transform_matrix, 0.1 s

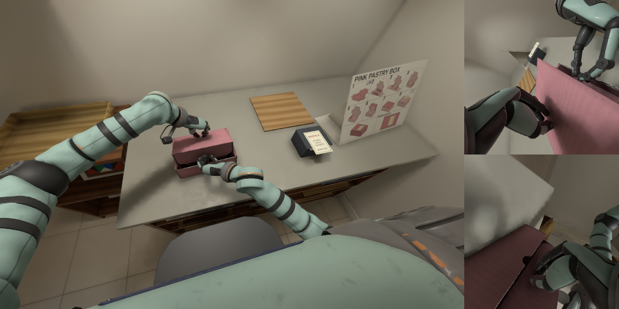R 405 -15 906, 91 3 -42, -3 100 1, 8, tips 13 29 105, 18 50 106, 4 49 104. L 505 -3 925, 20 0 -98, -3 100 0, 8, tips 13 -29 104, 18 -49 105, 3 -50 106. Base. Head -14 53. Camera 106 -18 1396, 51 -15 -85, -25 -97 2
right matrix: -0.419 -0.026 0.908 0.405 -0.005 1.000 0.026 -0.015 -0.908 0.006 -0.419 0.906; gripper: 0.008; thumb: 0.013 0.029 0.105; index: 0.018 0.050 0.106; middle: 0.004 0.049 0.104
left matrix: -0.978 -0.030 0.204 0.505 -0.030 1.000 0.005 -0.003 -0.204 -0.001 -0.979 0.925; gripper: 0.008; thumb: 0.013 -0.029 0.104; index: 0.018 -0.049 0.105; middle: 0.003 -0.050 0.106
base: 0.000 0.000 0.000
head: -0.250 0.929

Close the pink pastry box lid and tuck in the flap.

right matrix: -0.421 -0.025 0.907 0.404 -0.007 1.000 0.025 -0.015 -0.907 0.004 -0.421 0.892; gripper: 0.009; thumb: 0.013 0.028 0.104; middle: 0.003 0.051 0.106
left matrix: -0.979 -0.029 0.202 0.501 -0.028 1.000 0.006 -0.003 -0.203 0.000 -0.979 0.918; index: 0.018 -0.050 0.105
